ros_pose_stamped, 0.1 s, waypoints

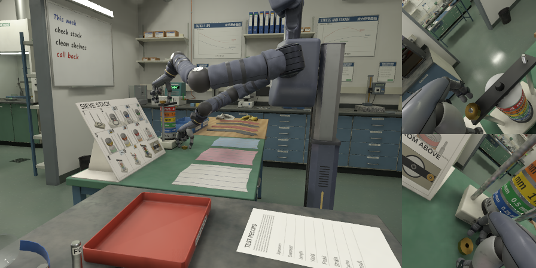R 544 -6 837, 0 0 -100, 99 -15 1, 29, tips 15 17 124, 15 77 125, 6 44 75, -10 40 66, -21 39 60. L 652 20 1070, 0 0 -100, -98 21 0, 55, tips 15 -12 124, 24 -82 126, 6 -82 125, -10 -41 65, -22 -39 59. Base. Camera 117 1311 1150, 25 -95 -18, -97 -25 1
right_pose: {position: {x: 0.5437, y: -0.0055, z: 0.8370}, orientation: {x: 0.757, y: 0.654, z: 0.002, w: 0.002}}
right_gripper: {position: 0.0288}
right_thumb: {thumb_x: 0.0152, thumb_y: 0.0166, thumb_z: 0.1240}
right_index: {index_x: 0.0153, index_y: 0.0771, index_z: 0.1255}
right_middle: {middle_x: 0.0059, middle_y: 0.0436, middle_z: 0.0745}
right_ring: {ring_x: -0.0097, ring_y: 0.0399, ring_z: 0.0664}
right_little: {little_x: -0.0214, little_y: 0.0387, little_z: 0.0600}
left_pose: {position: {x: 0.6520, y: 0.0205, z: 1.0697}, orientation: {x: 0.627, y: -0.779, z: 0.001, w: 0.001}}
left_gripper: {position: 0.0552}
left_thumb: {thumb_x: 0.0152, thumb_y: -0.0115, thumb_z: 0.1244}
left_index: {index_x: 0.0236, index_y: -0.0816, index_z: 0.1257}
left_middle: {middle_x: 0.0064, middle_y: -0.0818, middle_z: 0.1251}
left_ring: {ring_x: -0.0098, ring_y: -0.0407, ring_z: 0.0652}
left_little: {little_x: -0.0216, little_y: -0.0393, little_z: 0.0591}
base: {forward: 0.0000, left: 0.0000, turn_left: 0.000}

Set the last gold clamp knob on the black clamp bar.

right_pose: {position: {x: 0.5435, y: -0.0056, z: 0.8380}, orientation: {x: 0.757, y: 0.654, z: 0.001, w: 0.002}}
right_gripper: {position: 0.0285}
right_thumb: {thumb_x: 0.0152, thumb_y: 0.0185, thumb_z: 0.1240}
right_index: {index_x: 0.0152, index_y: 0.0752, index_z: 0.1255}
right_middle: {middle_x: 0.0059, middle_y: 0.0437, middle_z: 0.0745}
right_ring: {ring_x: -0.0096, ring_y: 0.0402, ring_z: 0.0661}
right_little: {little_x: -0.0207, little_y: 0.0386, little_z: 0.0600}
left_pose: {position: {x: 0.6519, y: 0.0203, z: 1.0713}, orientation: {x: 0.623, y: -0.782, z: 0.003, w: 0.001}}
left_gripper: {position: 0.0547}
left_thumb: {thumb_x: 0.0158, thumb_y: -0.0119, thumb_z: 0.1244}
left_index: {index_x: 0.0235, index_y: -0.0818, index_z: 0.1257}
left_middle: {middle_x: 0.0063, middle_y: -0.0817, middle_z: 0.1251}
left_ring: {ring_x: -0.0099, ring_y: -0.0406, ring_z: 0.0649}
left_little: {little_x: -0.0213, little_y: -0.0393, little_z: 0.0589}
